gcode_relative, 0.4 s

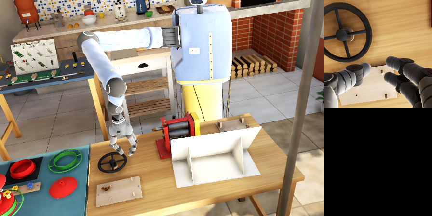R 826 -437 147, 0 0 -100, -2 100 0, 23, tips 0 -24 177, 15 22 178, -15 22 178. Base. Camera 1887 -82 1039, -85 -11 -52, -7 99 -11

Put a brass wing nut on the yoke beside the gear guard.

G91 G1 X26.7 Y-22.7 Z-11.5 A0.0 B-0.3 C-16.8 S23.5
